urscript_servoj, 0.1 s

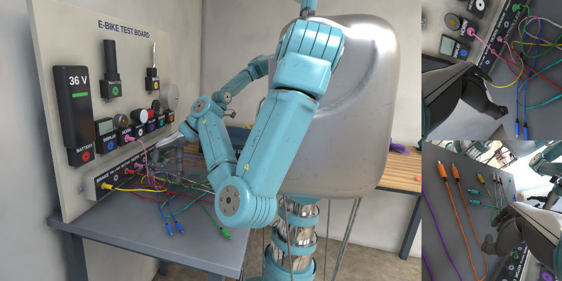R joints 90 62 -118 122 83 -32 -66, 373 -198 90, 41 -1 -91, -37 91 -17, 12, tips 17 28 106, 18 66 108, 6 43 74. L joints 18 19 -43 130 -16 -106 28, 391 165 116, 2 33 -94, -100 7 0, 48, tips 17 -3 124, 15 -89 125, 6 -43 74. Torso joints 336. Base. Camera 92 738 429, 26 -92 -30, -96 -29 4
servoj([1.5700, 1.0876, -2.0637, 2.1234, 1.4460, -0.5535, -1.1530]) # right
rq_move(223) # right
set_thumb([0.017, 0.028, 0.106]) # right
set_index([0.018, 0.066, 0.108]) # right
set_middle([0.006, 0.043, 0.074]) # right
servoj([0.3083, 0.3373, -0.7478, 2.2743, -0.2706, -1.8580, 0.4887]) # left
rq_move(127) # left
set_thumb([0.017, -0.003, 0.124]) # left
set_index([0.015, -0.089, 0.125]) # left
set_middle([0.006, -0.043, 0.074]) # left
set_torso([0.336])
set_base([0.000, 0.000, 0.0000])

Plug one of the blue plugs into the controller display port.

rq_move(221) # right
set_thumb([0.017, 0.027, 0.107]) # right
set_middle([0.006, 0.044, 0.075]) # right
servoj([0.2669, 0.3340, -0.7103, 2.2740, -0.3411, -1.9187, 0.5643]) # left
rq_move(125) # left
set_thumb([0.016, -0.003, 0.124]) # left
set_index([0.015, -0.090, 0.125]) # left
set_middle([0.006, -0.044, 0.074]) # left
